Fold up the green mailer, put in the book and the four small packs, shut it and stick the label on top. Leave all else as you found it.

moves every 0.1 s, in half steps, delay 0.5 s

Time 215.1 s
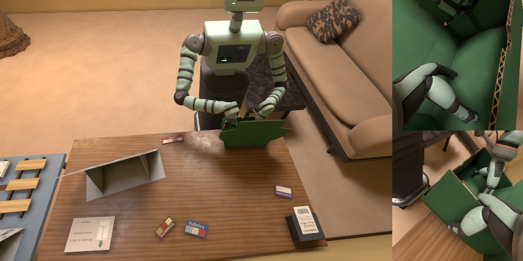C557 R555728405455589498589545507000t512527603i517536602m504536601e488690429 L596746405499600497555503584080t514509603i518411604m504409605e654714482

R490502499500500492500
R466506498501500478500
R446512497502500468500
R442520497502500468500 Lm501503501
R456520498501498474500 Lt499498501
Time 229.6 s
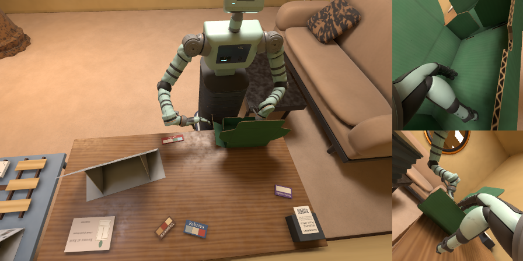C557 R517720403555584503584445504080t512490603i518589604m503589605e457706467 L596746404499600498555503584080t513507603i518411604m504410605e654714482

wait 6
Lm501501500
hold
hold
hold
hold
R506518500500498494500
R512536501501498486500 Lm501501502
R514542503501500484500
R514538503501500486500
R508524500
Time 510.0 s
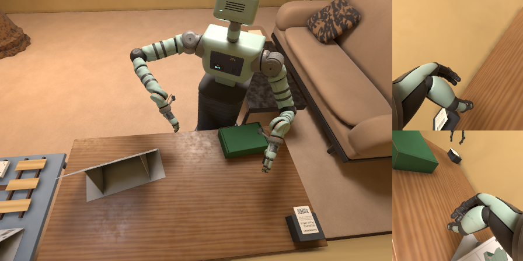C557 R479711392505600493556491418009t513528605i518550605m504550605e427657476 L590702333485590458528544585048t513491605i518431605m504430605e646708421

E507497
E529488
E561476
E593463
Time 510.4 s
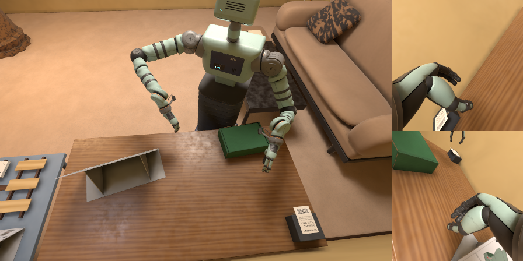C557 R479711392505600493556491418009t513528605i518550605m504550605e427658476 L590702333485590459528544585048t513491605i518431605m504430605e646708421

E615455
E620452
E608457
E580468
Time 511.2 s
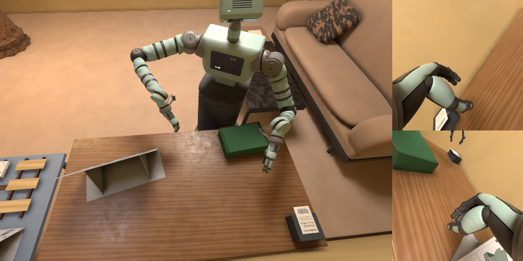C557 R479711392505600493556491418009t513528605i518550605m504550605e427658476 L590702333485590459528544585048t513491605i518431605m504430605e646708421

hold
hold
hold
L533512476496486500500
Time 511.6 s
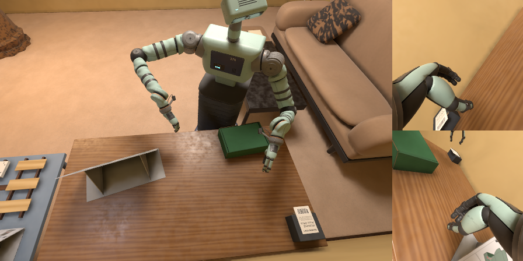C557 R479711392505600493556491418009t513528605i518550605m504550605e427658476 L590702333485590459528544585048t513491605i518431605m504430605e646708421

L564522450494474500500
L573528442492470499500
L575528443491468501500
L575526443491468501500
L573526442490468498500
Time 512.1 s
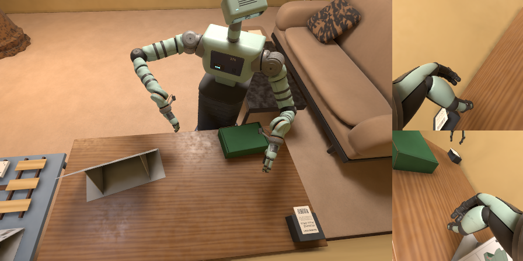C557 R479711392505600493556491418009t513528605i518550605m504550605e427658476 L593703331487589457525545586048t513491605i518431605m504430605e646709422

L573526442490466498500
L574526441489466500500
L574528441491468501500
L569524447492470499500
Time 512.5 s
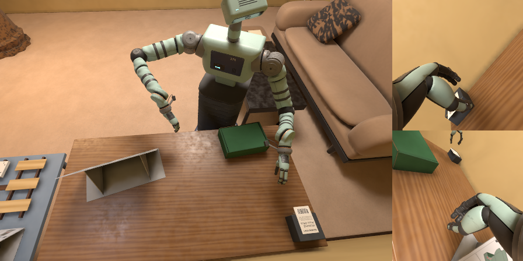C557 R479711392505600493556491418009t513528605i518550605m504550605e427658476 L610709317497587450505550586048t513491605i518431605m504430605e643710421

L542514469494480498500
L514506492
hold
hold
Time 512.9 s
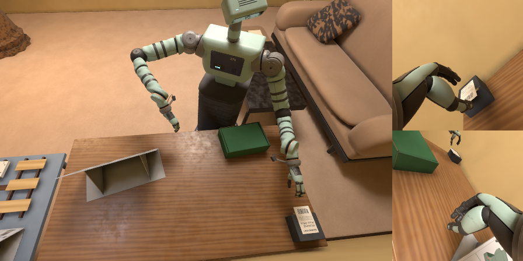C557 R479711392505600493556491418009t513528605i518550605m504550605e427658476 L627714303510583445484555582048t513491605i518431605m504430605e637710416

L503512493
L506526485
L506530483
L506528483
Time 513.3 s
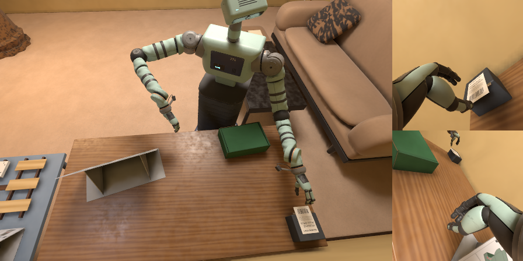C557 R479711392505600493556491418009t513528605i518550605m504550605e427657476 L633716299515582445477557579048t513491605i518431605m504430605e634710414

L506528485
L506528485
L506528485
L505526487
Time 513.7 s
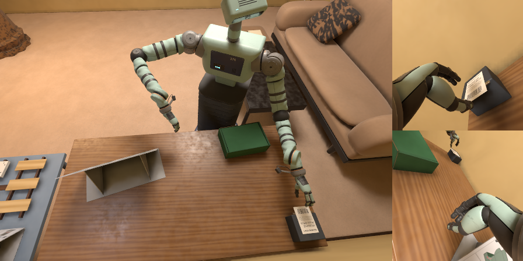C557 R479711392505600493556491418009t513528605i518550605m504550605e427658476 L633721296515582445477557579048t513491605i518431605m504430605e633709412

L503516493
hold
L501502503
hold
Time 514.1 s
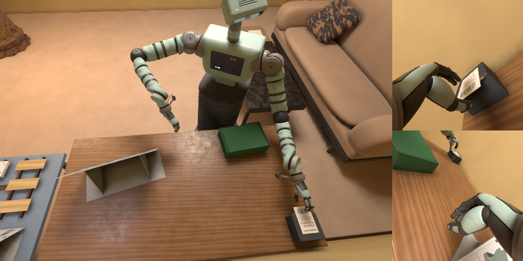C557 R479711392505600493556491418009t513528605i518550605m504550605e427657476 L635727292515582445477557579048t513491605i518431605m504430605e631707409

Lt500498500i500503500m500503500
L499500502t500496500i500505500m500505500
Li500505500m500505500
Lt499496500i500505500m500505500
Lt499496500i500505500m500505500
Lt500496500i500505500m500505500
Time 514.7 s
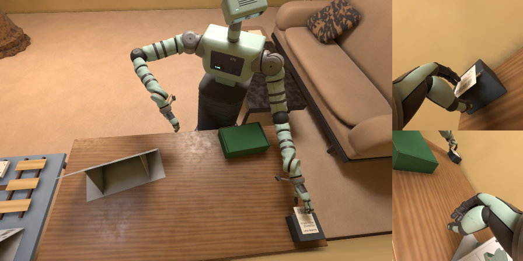C557 R479711392505600493556491418009t513528605i518550605m504550605e427657476 L635729291515582445477557579047t513491605i518431605m504430605e630706408

Lt500495500i500505500m499505500
Lt500495500i500505500m499505500
Lt500495500i500505500m500505500
Lt500494500i500505500m500506500
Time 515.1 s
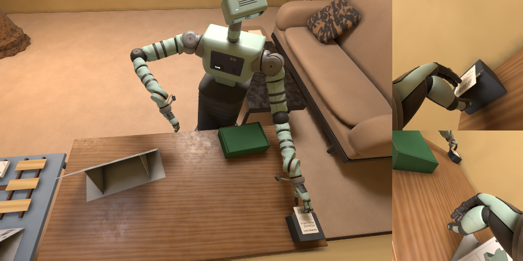C557 R479711392505600493556491418009t513528605i518550605m504550605e427657476 L635729291515582445477557579035t512485605i518438605m504437605e630706408

Lt500494500i500505500m500506500
Lt500494500i500505500m500506500
Lt500494500i500505500m500506500
Lt500494500i500505500m500506500
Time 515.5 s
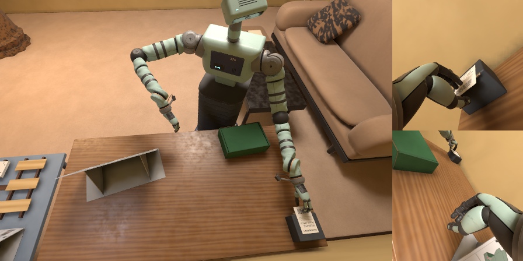C557 R479711392505600493556491418009t513528605i518550605m504550605e427657476 L635729291515582445477557579025t513481605i517444605m503443605e630706408

Lt500494500i500505500m500506500
Lt500493499i500506500m500501499
Lt500497499i500506500
Lt501489497i500504498m500505498
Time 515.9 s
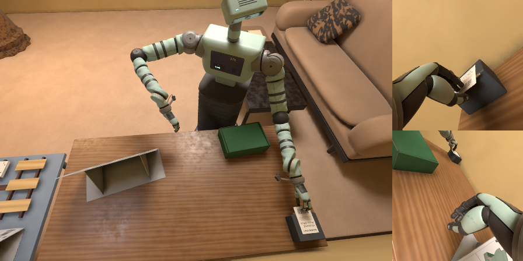C557 R479711392505600493556491418009t513528605i518550605m504550605e427657476 L635729291515582445477557579011t513474605i517449605m503450606e630706408

Lt501489497
hold
hold
hold
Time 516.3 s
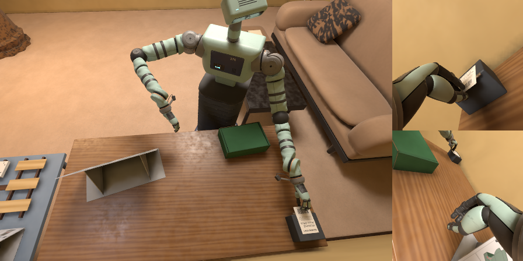C557 R479711392505600493556491418009t513528605i518550605m504550605e427658476 L635729291515582445477557579006t513472606i518455606m503452605e630706408

L501492496t501489496i500502499m501505498
L503480493t501488496e511486489
L503474493t501487496i500503499
L503476493i499504499m500504498
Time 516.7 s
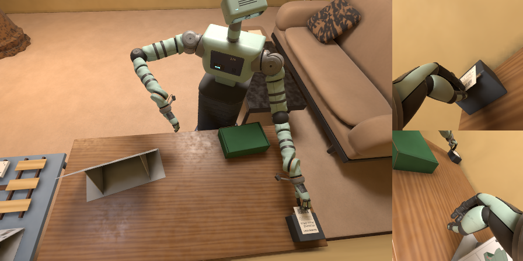C557 R479711392505600493556491418009t513528605i518550605m504550605e427658476 L635728291515582444477558579003t513471605i518457604m503453606e630706408

L501472492i499506498m500505498
L501472496t501491497i499508497m500506498
L500482500t501489496i500508496m500506497
Lt501487495i500509496m500506497
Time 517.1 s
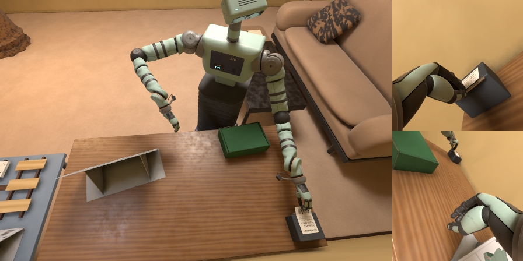C557 R479711392505600493556491418009t513528605i518550605m504550605e427658476 L635724290515582445477557579000t513466604i518457604m504454605e632705407

hold
L501500503t501485494i499509496m501506497
L501496503t502484493i498510495
L501480498498500499500t502483493m501507497
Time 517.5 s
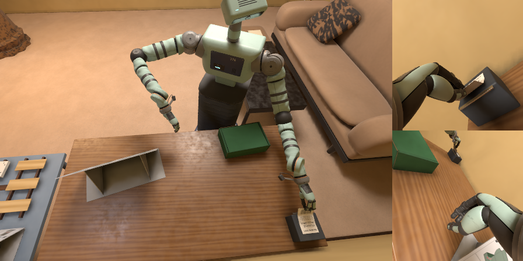C557 R479711392505600493556491418009t513528605i518550605m504550605e427657476 L635720289515582445477557579000t513466604i517458604m503455605e632703405

L500464494496500499500
L501458492t502482492i498512494m500508496
L502456490496500500500t502481491i498513493
L500456489t503480491i499514493
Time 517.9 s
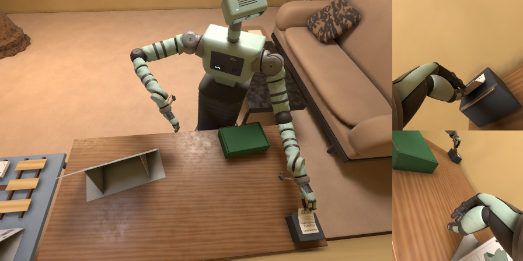C557 R479711392505600493556491418009t513528605i518550605m504550605e427658476 L635719289515582445477557579000t513466604i519458604m504455605e632703405

L499456491496500499500t504479490i500515492
L501456492496500499500
L501458492t504477489i500516491m500508495
L501476496498500499500
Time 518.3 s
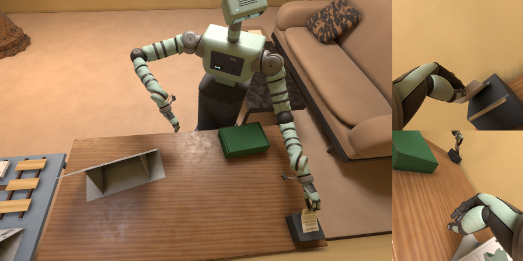C557 R479711392505600493556491418009t513528605i518550605m504550605e427658476 L636710286516580442477560577000t512465604i516458604m504457605e633700403

Lt504475487i499517490m501509495
L499500502
hold
hold
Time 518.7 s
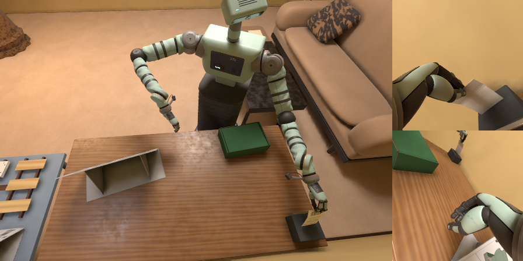C557 R479711392505600493556491418009t513528605i518550605m504550605e427658476 L636700284516579441478561576000t513465604i517458604m504457605e633697400

hold
L459498512498504499500
L416494519496508499500
L402492520496510500500e466518504
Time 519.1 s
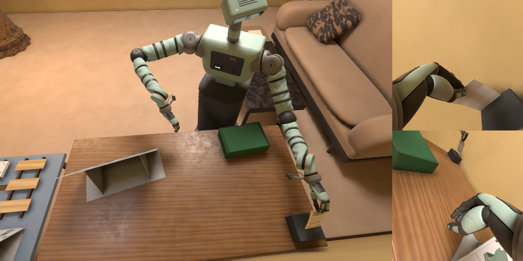C557 R479711392505600493556491418009t513528605i518550605m504550605e427658476 L636699283516579440478562576000t513465604i517458604m506457605e633697399

L402494520496510500500e467514502
L404494521496510499500
L406494522496510499500i499517490m498510494
L404494521496510500500
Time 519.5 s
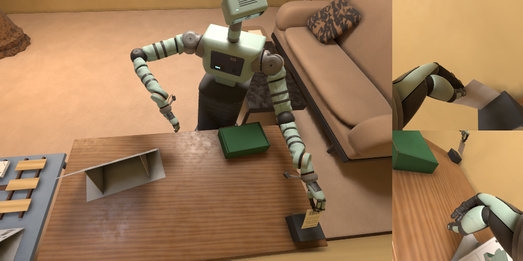C557 R479711392505600493556491418009t513528605i518550605m504550605e427658476 L627699285515578439481563575000t513465604i517458604m506457605e629700400

L404494521496510500500
L404496521496510500500
L404494521496510500500
L404494521496510499500e456498496
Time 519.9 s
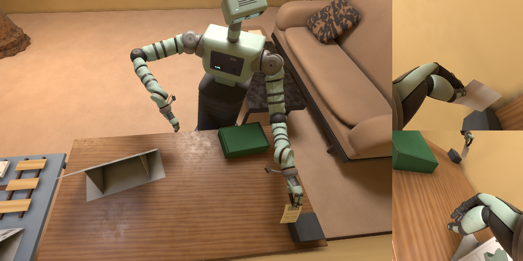C557 R479711392505600493556491418009t513528605i518550605m504550605e427657476 L605697290511576436487565575000t513465604i517458604m506457605e621704402

L407494520496510499500
L407494520496510500500
L407496520497510501500
L407496520496512500500t505475487
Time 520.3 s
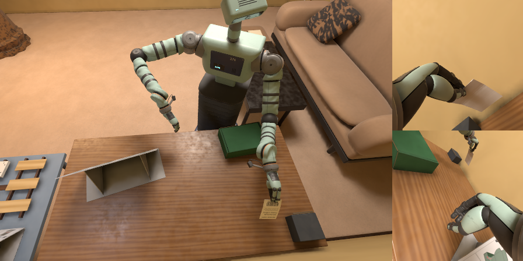C557 R479711392505600493556491418009t513528605i518550605m504550605e427657476 L583695294506574433492568573000t513465604i517458604m506457605e610706403

L413494520496510500500e465484491
L447496514498506499500e483484489
L485500505e494492493
Le498496495
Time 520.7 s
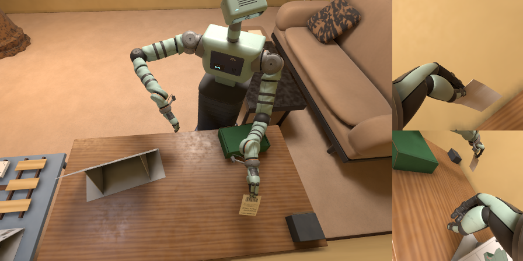C557 R479711392505600493556491418009t513528605i518550605m504550605e427657476 L561694298501572430498570572000t513465604i518458604m506457605e600706403

hold
hold
hold
hold
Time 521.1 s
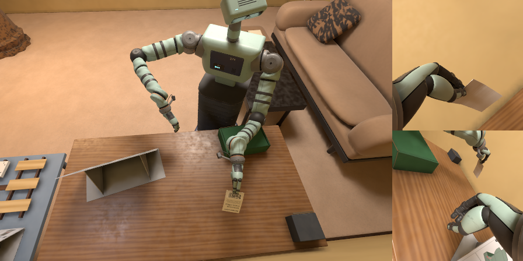C557 R479711392505600493556491418009t513528605i518550605m504550605e427657476 L549693300498570429502571570000t513465604i518458604m506457605e595704403

L504502501
hold
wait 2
Lt506475488i498518490m498511494 B498499504
B491497515
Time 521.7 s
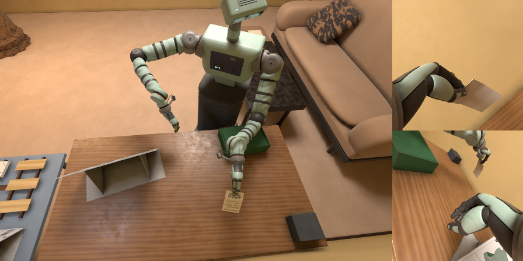C557 R479711392505600493556491418009t513528605i518550605m504550605e427657476 L549693300498571429502571571000t513465604i518458604m506457605e595704403

B481494530
Lt506475487m500506497 B472491545
L504492511m500504498 B466488556
B462486564
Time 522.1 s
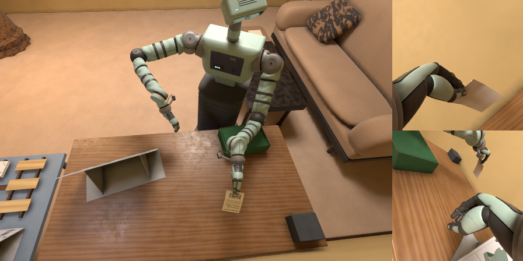C557 R480712392505600493557491418009t513528605i518550605m504550605e427657476 L551693301498571429501571571000t513465604i518458604m505457605e596704403

B460485567
B461486565
B464487559
B470489549
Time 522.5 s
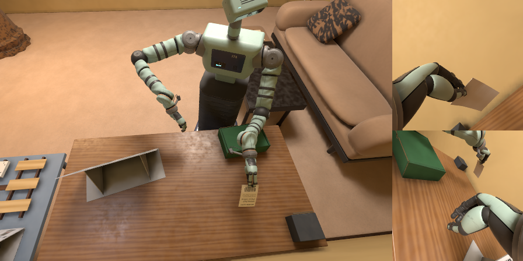C557 R497711396506600494568491428009t513528605i518550605m504550605e431657471 L581693316509570430490571570000t514465604i518458604m503458605e608705421

Lt504476488m501504498 B478493536
B488496520
hold
hold
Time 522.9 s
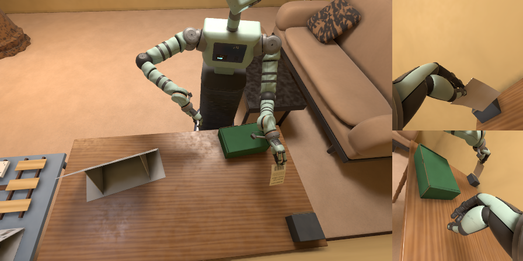C557 R514711402507600495580491440009t513528605i518550605m504550605e438658464 L611693338521570432479571567000t514465604i518458604m502457605e621704449

hold
hold
hold
hold
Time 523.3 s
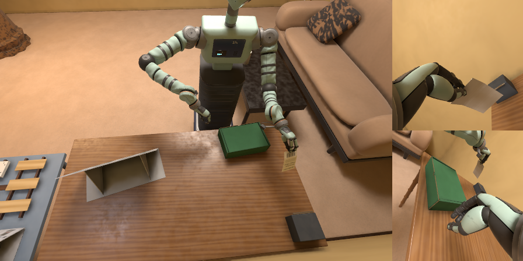C557 R521711406508600495584491446009t513528605i518550605m504550605e441658462 L622693349526570434474571565000t514465604i518458604m503457605e624704460

hold
hold
Lt503476488i498519488m501505497
hold
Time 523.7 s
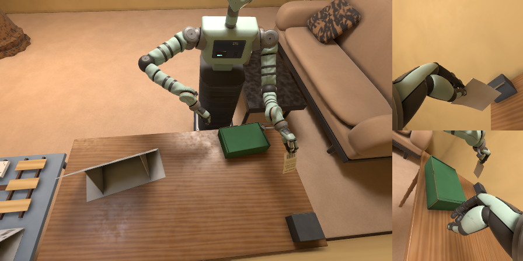C557 R521711405508600495584491446009t513528605i518550605m504550605e441657462 L622693348526571434474571566000t514465604i518458604m503457605e624704460

E494503
E471511
E439523
E410534
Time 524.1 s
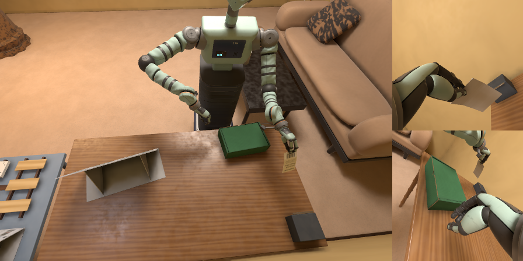C557 R521712405508600496584491446009t513528605i518550605m504550605e441658462 L622693348526571434474571566000t514465604i518458604m503457605e624704460

E396539
E404536
Lt503477488 E431526
Lt503478488i499518489
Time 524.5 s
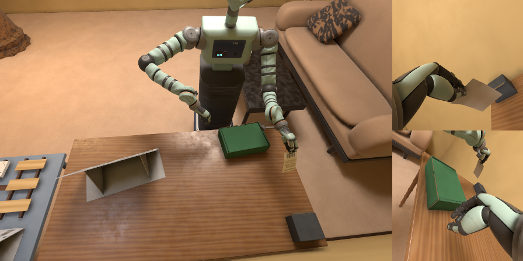C557 R521711405508600495584491446009t513528605i518550605m504550605e441657462 L622693348526571434474571566000t513465604i517458604m503457605e624704460

Li498518488m500506497
Lt503478488
Lt503479488i499517489
Li498516490m501505498
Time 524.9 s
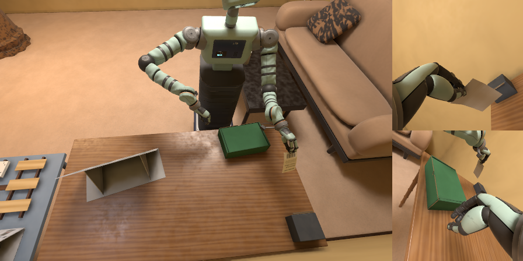C557 R521711405508600495584491446009t513528605i518550605m504550605e441657462 L622693348526571434474571566000t513465604i517458604m503457605e624704460

Lt502479489
Li499515490
R523502488500498500500 L486502518i499516490m501506497
R553502468500496500500 L463504542e494518519
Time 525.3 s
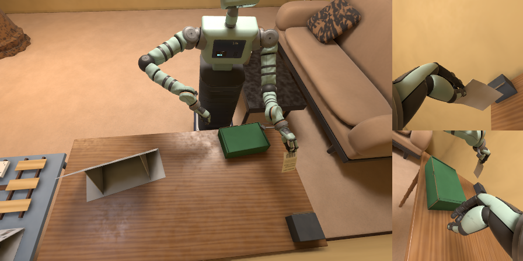C557 R521711405508600495584491446009t513528605i518550605m504550605e441657462 L622693348526571434474571566000t513466603i518459603m502457605e624704460

R573504453500496500500 L452506556t503478490i499517490e504520523
R577504450500496500500 L447508559i499518489m500507496e506518522
R577502452498494500500 L447508561e507514518
R577502452498494500500 L447506561e505512515
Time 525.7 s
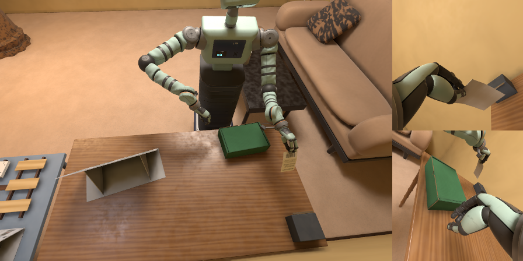C557 R523712404508600496584491447009t513528605i518550605m504550605e442658460 L620693349525571434474571566000t512466603i517459603m503457605e623705461

R577502450498494500500 L445506560t504477489i498517490m501505497e495512515
R577502452 L445508560e491512515
R556502466498498502500 L445506560e494506509
R525502487 L445506560e495504503
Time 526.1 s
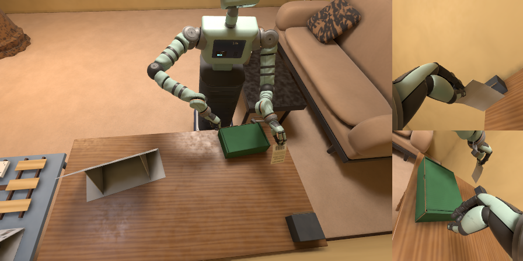C557 R539712393508600497586491450009t513528605i518550605m504550605e457662449 L609694362525570434474571565000t512466603i517459603m503457605e624710467

R506500499496500499500 L445506560e491502502
L443508560e478508508
L451516553e472512517
L461528543e476514520
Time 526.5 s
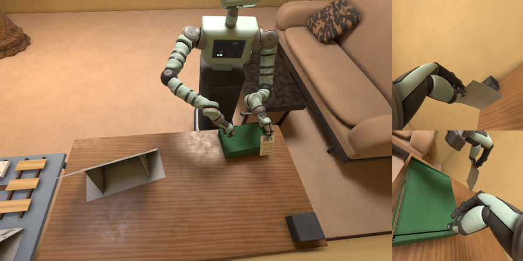C557 R554713383508600497588492453009t513528605i518550605m504550605e475664441 L596695375525570434474571565000t512466603i518459603m503456605e624713471

L476536530
L489544514t504477490m501507497
L496544511
L498542518
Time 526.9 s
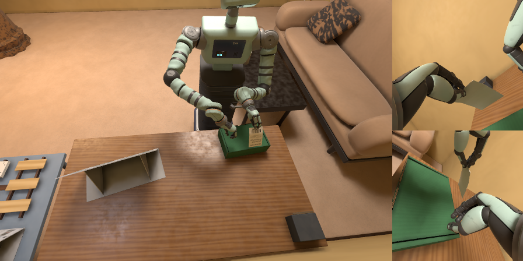C557 R555712382508600496588491453009t513528605i518550605m504550605e475664441 L585697388525570434474571565000t512466603i518459603m503456605e620716475

L498538522
L495534524t504477489m500508496
L495536526e505506515
R500502502 L495536526
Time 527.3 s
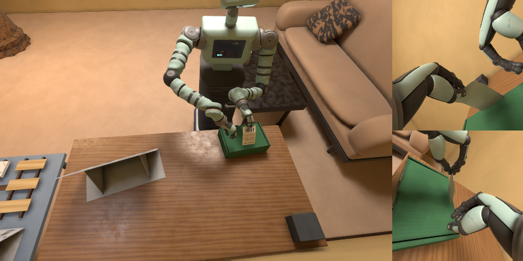C557 R555713382508600496588491453009t513528605i518550605m504550605e475664441 L581706392526570434474571565000t513466604i518459603m503456605e619719480

L498538522m501506497
L496538520
L497536516
L498532512
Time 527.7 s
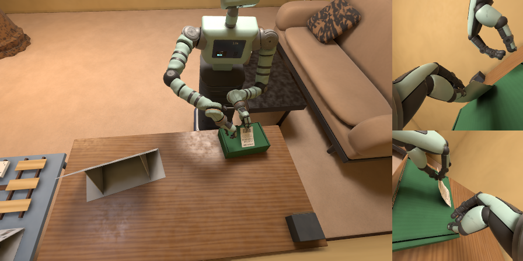C557 R555712382508600496588491453009t513528605i518550605m504550605e475664441 L580714397525570434474571565000t513466604i518459603m502457605e621721485

L500524508
L501512506
hold
L502502500m501507496
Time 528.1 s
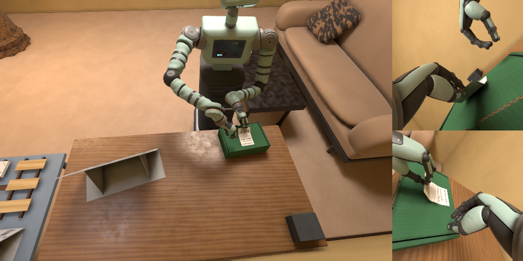C557 R555713382508600496588491453009t513528605i518550605m504550605e475664441 L579722401526570434474571565000t513466604i518459603m502457605e621723489

hold
hold
R545512499
R588524497
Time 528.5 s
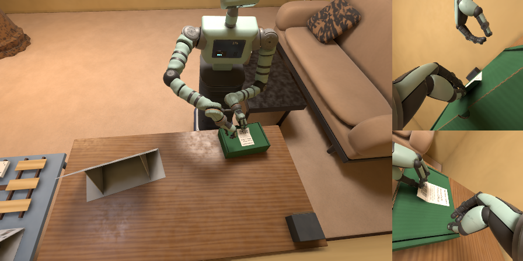C557 R555713382508600496588491453009t513528605i518550605m504550605e475664441 L579724402526570434474571565000t513466604i518459603m502456605e622723491

R603528496
R600530498
R578534499
R551536500
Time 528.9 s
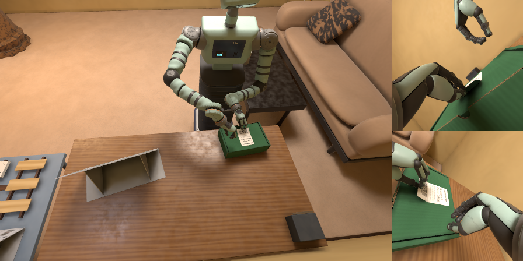C557 R559714382508600496588491453009t513528605i518550605m504550605e479665440 L579724402526570434474571565000t513466604i518460603m502456605e622723491

R526538501
R508536502
R502522502
hold
